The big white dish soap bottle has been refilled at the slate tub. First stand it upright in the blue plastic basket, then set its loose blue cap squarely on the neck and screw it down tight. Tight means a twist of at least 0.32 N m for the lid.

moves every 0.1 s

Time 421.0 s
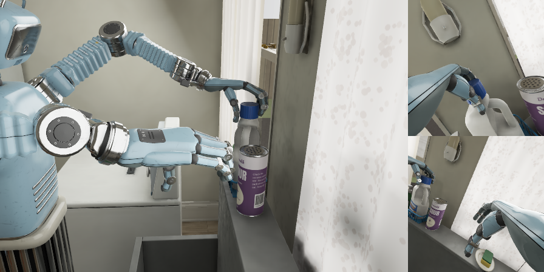C520 R495569380516593532594476523086t517538627i525641627m506641628r489641622l472644606e386535323 L534570484528593476405531509059t516448628i525374628m506372628r489377622l472374606e424519538

Lt501483499i499511499m500507499
Li499512499m500508499r500501500l500501500
Lt501487499m500509499
hold
L499500501
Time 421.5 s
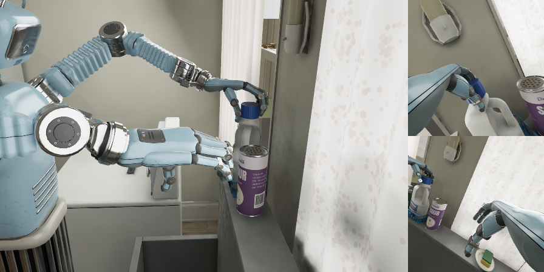C520 R495569380516593532594476523086t517538627i525641627m506641628r489641622l472644606e386535323 L534570484528593476405531509053t516443629i525374628m506372627r489378622l472375606e425520538

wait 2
L500500500
Lt500490499i499510500m500508499r500501500
Lt500496500i500504500m500503500
Lt500501500i500499500m500499500r500499500l500499500
Lt500503500i500497500m500497500r500496500l500497500
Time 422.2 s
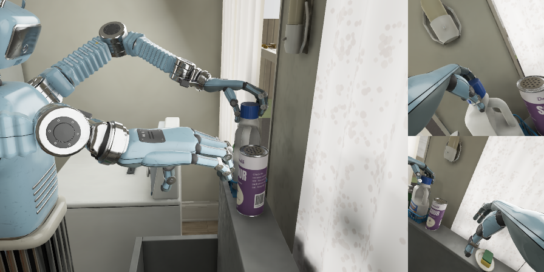C520 R495569380516593532594476523086t517538627i525641627m506641628r489641622l472644606e386535323 L534570484528593476405531509055t516444629i525373628m506371628r489378622l472375606e424520538

Lt500504500i500495500m500495500r500494500l500494500
Lt500509500i500494500m500494500r500490500l500489500
Lt500511499m500497500r500492500
L500500500t500509499i500498500m500500499
Lt500503499m500501500
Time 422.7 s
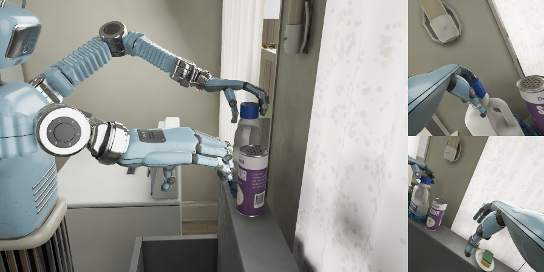C520 R496569380516593532594476523086t517538627i525641627m506641628r489641622l472644606e386535323 L534570484528593476405531509073t516456628i525366628m506366627r489367623l472364606e424520538

Lm500501500
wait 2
Lt500495500i500504500m500505500r500505500l500505500
hold
Lt500495500i500504500m500505500r500505500l500505500
Lt500495500i500505500m500505500r500505500l500505500
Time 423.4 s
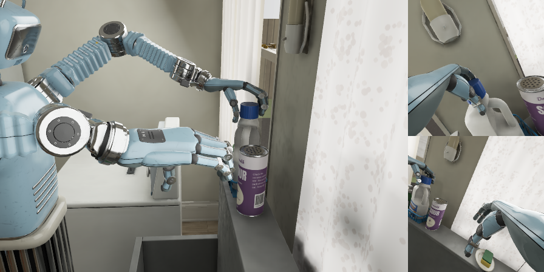C520 R495569380516593532594476523086t517538627i525641627m506641628r489641622l472644606e386535323 L534570484528593476405531509063t516450628i525371628m506371627r489372622l472369606e424520538

Lt500495500m500505500r500505500l500505500
Lt500501500i500505500m500499500r500505500l500505500
Lt500499500i499500500m500500499
Lt500494500i499503500m500502500
Lt500486500i499507500m500506500
Lt500482500i499512500m500508500
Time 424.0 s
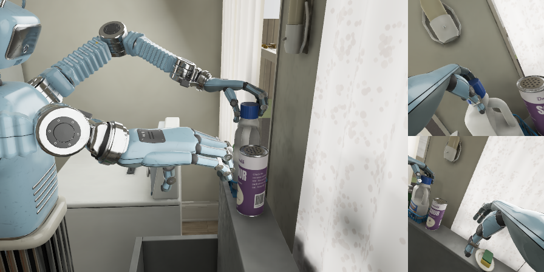C520 R495569380516593532594476523086t517538627i525641627m506641628r489641622l472644606e386535323 L534570484528593476405531509057t516446628i525374628m506372627r489377622l472375606e424520538

hold
Lt501486499i499513499m500509499r500501500l500501500
L500500501m500510499r500502500
hold
Lr500503500
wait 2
Lt500493500i500507500m500505500r500501500
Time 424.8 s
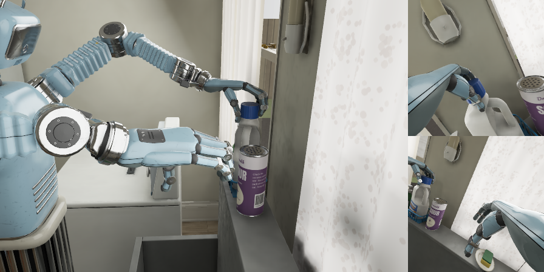C520 R495569380516593532594476523086t517538627i525641627m506641628r489641622l472644606e386535323 L534570484528593476405531509053t516443629i525374628m506372627r489379623l472376606e425520538

Lt500499500i500501500m500501500r500499500
Lt500502500i500498500m500498500r500498500l500498500
Lt500504500i500496500m500496500r500495500l500495500
Lt500508500i500494500m500494500r500489500l500491500
Lt500510499i500494500m500494500r500490500l501493500
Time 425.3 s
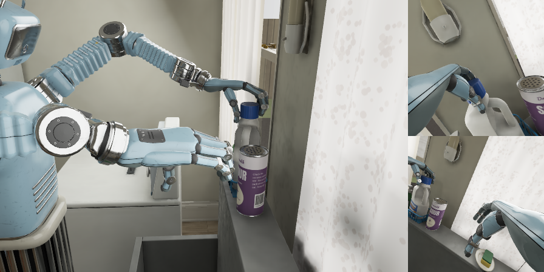C520 R495569380516593532594476523086t517538627i525641627m506641628r489641622l472644606e386535323 L534570484528593476405531508062t516448629i525370628m506368628r489373623l472370606e424520538

Lt500509499i500497500m500499500l501495500
Lt500504499l500496500
Ll500497500
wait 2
Lt500495500i500504500m500505500r500505500l500505500
hold
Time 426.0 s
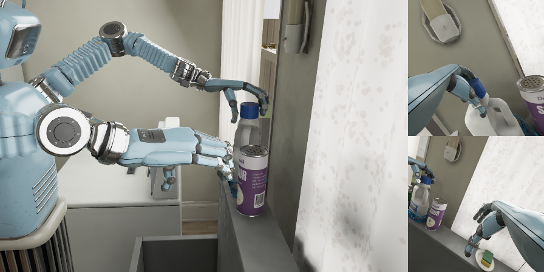C520 R496569380516593532594476523086t517538627i525641627m506641628r489641622l472644606e386535323 L534570484528593476405531509070t516455628i525368628m506368628r489367623l472365606e424520538

Lt500495500i500504500m500505500r500505500l500505500
Lt500495500i500504500m500505500r500505500l500505500
Lt500495500i500504500m500505500r500505500l500505500
Lt500501500i500505500m500499500r500505500l500505500
Lt499500500i500500499m500500499
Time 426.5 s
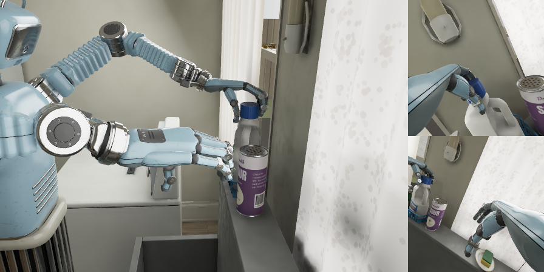C520 R496569380516593532594476523086t517538627i525641627m506641628r489641622l472644606e386535323 L534570484528593476405531509060t516449628i525374628m506372628r489376623l472373606e425520538

Lt500494500i500503500m500502499
Lt500486500i499507500m500506499
Lt501482500i499511500m500507500
Li499511500m500508500
Lt501486499i499513500m500510500r500501500l500501500
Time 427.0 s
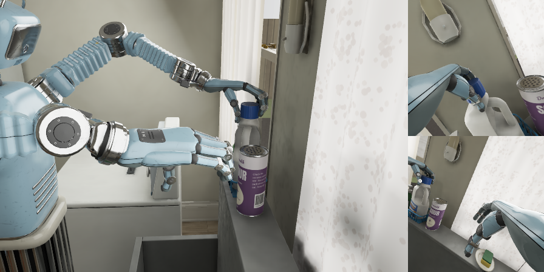C520 R495569380516593532594476523086t517538627i525641627m506641628r489641622l472644606e386535323 L534570484528593476405531509053t516443629i525374627m506372627r489377623l472375606e425520538

Li499513499m500510499
Ll500501500
Lr500501500
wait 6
L499499501t500493500i499507500m500505500
Lt500499500i500501500m500501500
Lt500502500i500498500m500498500r500498500l500498500
Lt500504500i500496500m500496500r500495500l500495500
Lt500508500i500494500m500494500r500488500l500491500
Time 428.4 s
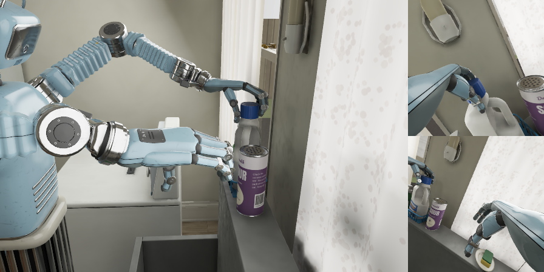C520 R495569380516593532594476523086t517538627i525641627m506641628r489641622l472644606e386535323 L534570484528593476405531509059t516446629i525372628m506370628r489376623l472374606e424520538

Lt500509499i500494500m500494500
Lt500508499m500498500l500494500
Lt500503499i500499500m500501500l500496500
hold
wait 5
L500500499
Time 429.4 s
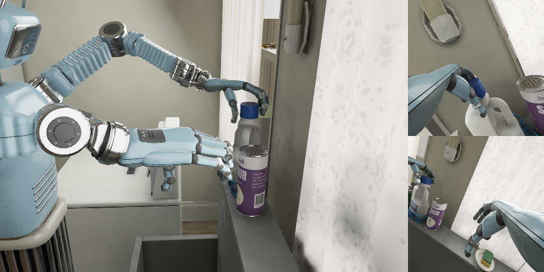C520 R495569380516593532594476523086t517538627i525641627m506641628r489641622l472644606e386535323 L534570484528593476405531509072t516455628i525366628m506367628r489366623l472364606e424520538

hold
L500500500
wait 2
Lt500495500i500504500m500505500r500505500l500505500
hold
Lt500495500i500504500m500505500r500505500l500505500
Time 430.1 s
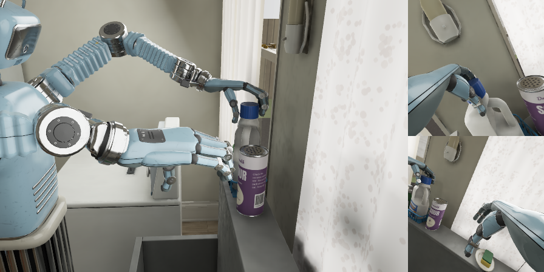C520 R495569380516593532594476523086t517538627i525641627m506641628r489641622l472644606e386535323 L534570484528593476405531509065t516451628i525369628m506370628r489370623l472368606e425520538

Lt500495500i500505500m500505500r500505500l500505500
Lt499500500m500500499r500505500l500505500
Lt500501500i500505500r500505500l500505500
Lt500498500i500501500m500501500
Lt501490500i499504500m500504500
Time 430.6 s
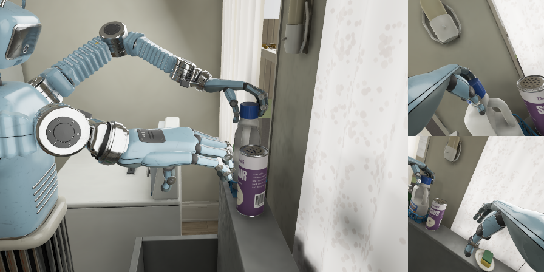C520 R495569380516593532594476523086t517538627i525641627m506641628r489641622l472644606e386535323 L534570484528593476405531509061t516450628i525374628m506371627r489377623l472375606e425520538

Lt501483500i499508500m500506500
Lt501482499i499511499m500507499
Lt500484499i499513499m500509499r500502500l500501500
L500500500
Lr500503500
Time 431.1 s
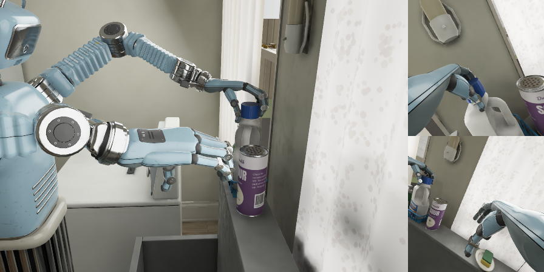C520 R495569380516593532594476523086t517538627i525641627m507641628r489641622l472644606e386535323 L534570483528593476405531509053t516443628i525374628m506372627r489378623l472376606e425520538

L499500501m500510499
hold
hold
L500500501500499501500
hold
L500500500t500493500i499508500m500505500
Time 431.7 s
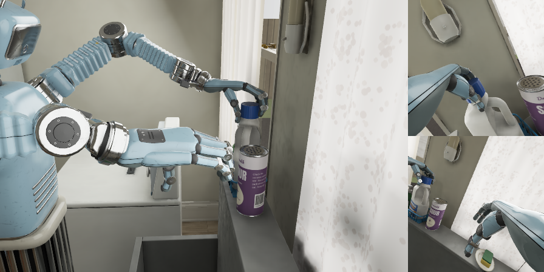C520 R495569380516593532594476523086t517538627i525641627m506641628r489641622l472644606e386535323 L534570484528593476405531508054t516443628i525374628m506372627r489378623l472376606e425520538

Lt500499500i500501500m500501500r500501500
Lt500502500i500498500m500498500r500498500l500498500
Lt500504500i500496500m500496500r500495500l500495500
Lt500509500i500493500m500493500r500490501l501492500
Lt500511499i500493500m500494500r500489500
Lt500509499i500497500m500499500r500493499l500494500
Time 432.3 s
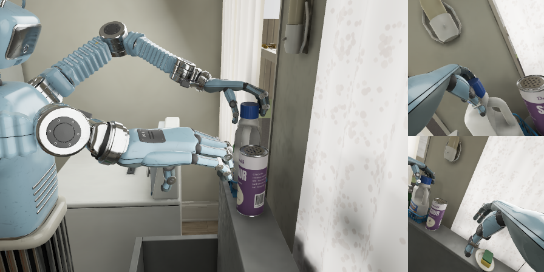C520 R496569380516593532594476523086t517538627i525641627m506641628r489641622l472644606e386535323 L534570484528593476405530508073t516454628i525366628m506364627r489367623l473368606e425520538

Lt500504499m500502500l500495500
Lt500500499
Lt500499500
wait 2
Lt500495500i500505500m500505500r500505500l500505500
hold
Lt500495500i500505500m500505500r500505500l500504500
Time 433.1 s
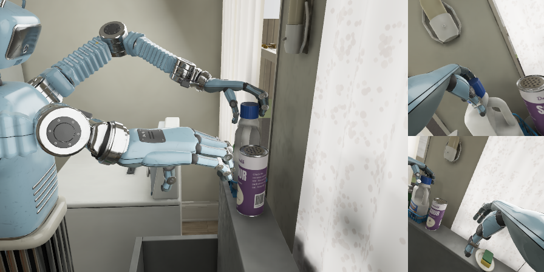C520 R495569380516593532594476523086t517538627i525641627m506641628r489641622l472644606e386535323 L534570484528593476405530508065t516451628i525370628m506370627r489370622l473368607e425520538

Lt500495500i500505500m500505500r500505500l500504500
Lt500495500i500505500m501500500r500505500l500504500
Lt500501500i500505500m500499500r500505500l500504500
Lt500495500i499503500m500502500l500504500
Lt500489500i499507500m500506500
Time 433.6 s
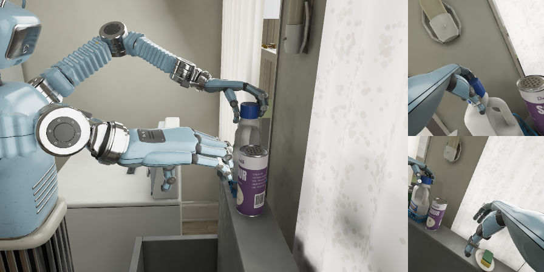C520 R495569380516593532594476523086t517538627i525641627m506641628r489641622l472644606e386535323 L534570484528593476405530508060t516449628i525374628m506371627r489377622l473373606e425520538

Lt501482499i499511499m500507499
Lm500507499
Lt501484499i499513499m500509499r500502500l500502500
Li499514499m500510499
Lr500503500
Lr500503500
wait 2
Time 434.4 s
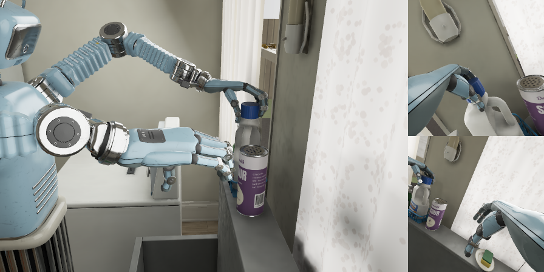C520 R495569380516593532594476523086t517538627i525641627m506641628r489641622l472644606e386535323 L534570484528593476405531508053t516442628i525374627m506371627r489378622l472377606e425520538

hold
hold
L499499501
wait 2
Lt500490499i499512499m500508499
Lt500496500i500504500m500503500r500501500
Lt500501500i500499500m500499500r500499500l500499500
Lt500502500i500497500m500497500r500497500l500497500
Lt500504500i500495500m500495500r500495500l500494500
Lt500510500i500493500m500493500r500488500l500489500
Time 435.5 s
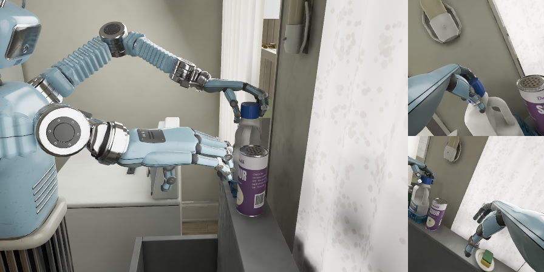C520 R495569380516593532594476523086t517538627i525641627m506641628r489641622l472644606e386535323 L534570484528593476405530508060t516446628i526371628m506368627r488375622l472373607e425520538

Lt500511499m500496500r500491500
L500500500i499498500m500501500l500494500
Lt500503500i499501500
Lt500499500
hold
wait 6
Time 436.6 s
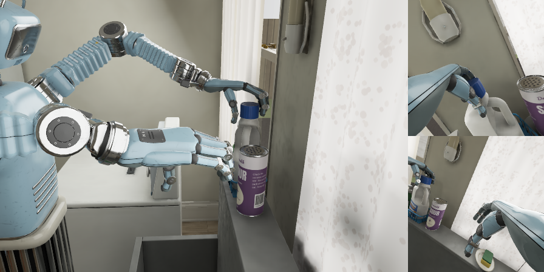C520 R495569380516593532594476523086t517538627i525641627m506641628r489641622l472644606e386535323 L534570484528593476405530508072t516455628i525367628m506367628r488366622l472364607e425520538

L500501500
hold
hold
L499499500
Lt500495500i500505500m500505500r500505500l500504500
hold
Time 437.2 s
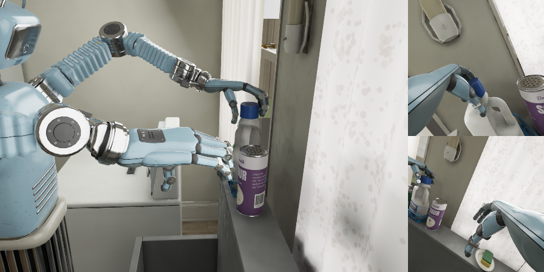C520 R495569380516593532594476523086t517538627i525641627m506641628r489641622l472644606e386535323 L534570484528593476405530508067t516453628i525369628m506369628r488369622l472366607e425520538

Lt500495500i500505500m500505500r500505500l500504499
Lt500495500i500505500m500500499r500505500l500504499
Lt500495500i500505500m500499500r500505500l500504500
Lt499500500i501500500m500501500r500504500l500505500
Lt500495500i500503500m500503500
Lt500489500i499508500m500506500
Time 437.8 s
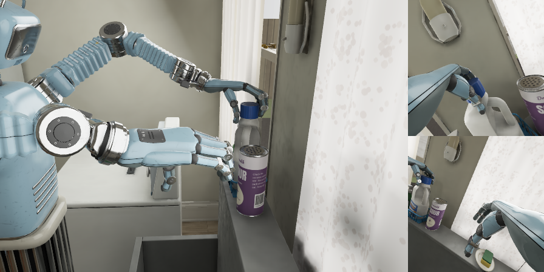C520 R495569380516593532594476523086t517538627i525641627m507641628r489641622l472644606e386535323 L534570484528593476405530508060t516448628i525373628m506371627r489376622l472374606e425520538

Lt501483500i499512500m500507500
hold
Lt501485499i499513499m500509499r500502500l500502500
Li499514499
Lr500502500
Lr500503500
hold
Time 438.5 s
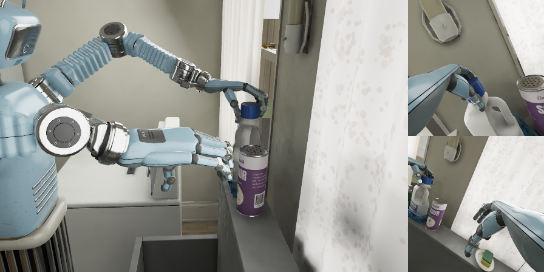C520 R495569380516593532594476523086t517538627i525641627m506641628r489641622l472644606e386535323 L534571484528593476405531508055t516444628i525374628m506371628r488378622l472376606e425520538

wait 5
Lt500493499i499508500m500505500
Lt500499500i500501500m500501500r500501500
Lt500502500i500498500m500498500r500498500l500498500
Lt500503501i500496500m500496500r500495500l500495500
Lt500508500i500494500m500493500r500490501l500491500
Lt500510500i500494500r500489500l501493500
Lt500509499i500497500m500499500r500493500l501495500
Lt500504499m500502500r500497499l500495500
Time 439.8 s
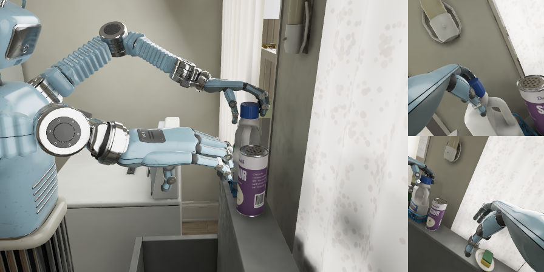C520 R495569380516593532594476523086t517538627i525641627m506641628r489641622l472644606e386535323 L534570484528593476405530508072t516454629i525366628m506364628r488366623l473367606e425520538

hold
Ll500498500
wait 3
Lt500496500i500504500m500504500r500505500l500505500
Lm500505500
Lt500496500i500504500m500505500r500505500l500505500
Lt500496500i500505500m500505500r500505500l500505500
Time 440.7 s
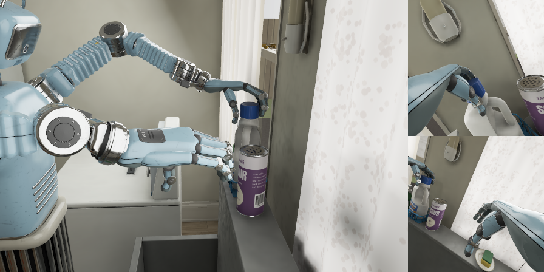C520 R495569380516593532594476523086t517538627i525641627m506641628r489641622l472644606e386535323 L534570484528593476405530508065t516452628i525370628m506371628r488371622l473368606e425520538

Lt500496500m500500499r500505500l500505500
Lt500496500i500505500m500499500r500505500l500505500
Lt500501500i499500500m500501500r500504500
Lt500496500i499504500m500504500
Lt500489500i499508500m500506500
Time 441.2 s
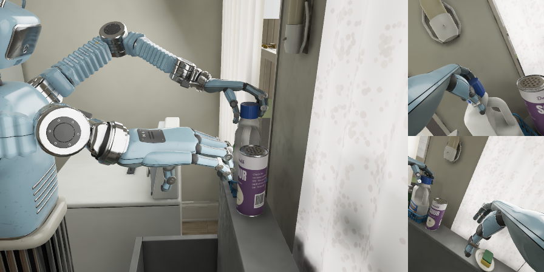C520 R495569380516593532594476523086t517538627i525641627m506641628r489641622l472644606e386535323 L534570484528593476405530508060t516449628i525374628m506372627r488377622l473374606e425520538

Lt500483499i499512499m500507499
hold
Lt501485499i499514499m500509499r500502500l500503500
Lr500503500
hold
Lr500503500
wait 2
Lt500493500i499508500m500505500r500502500
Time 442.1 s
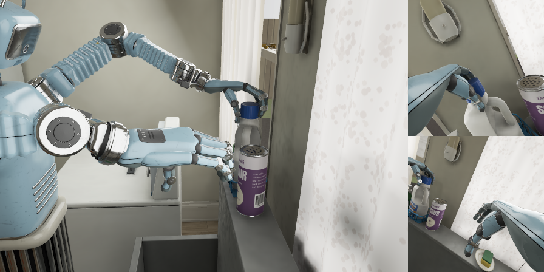C520 R495569380516593532594476523086t517538627i525641627m506641628r489641622l472644606e386535323 L534571484528593476405531508054t516444628i525374628m506372627r488379622l473377606e425520538

Lt500499500i500501500m500501500r500501500
Lt500502500i500498500m500498500r500498500l500498500
L499500501t500504500i500496500m500496500r500495500l500495500
Lt500509500i500493500m500493500r500490501l501492500
Lt500510500i500493500m500493500r500489500l500488500
L500500500i500496500m500498500
Lt500503499i500500499m500502499
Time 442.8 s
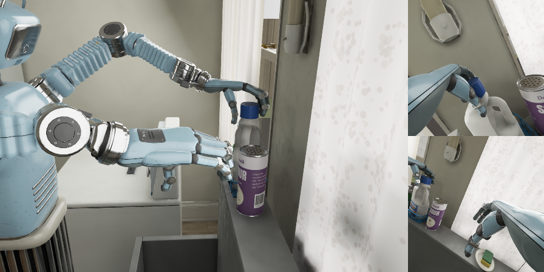C520 R495569380516593532594476523086t517538627i525641627m506641628r489641622l472644606e386535323 L534571484528593476405530508074t516455628i525366628m506364628r488367623l473364606e425520538

Lm500503500
Li500501500
Lt500499500
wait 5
L500500500
hold
hold
Lt500495500i500504500m500505500r501505500l500505500
Li500505500
Lt500495500i500505500m500505500r500505500l500505500
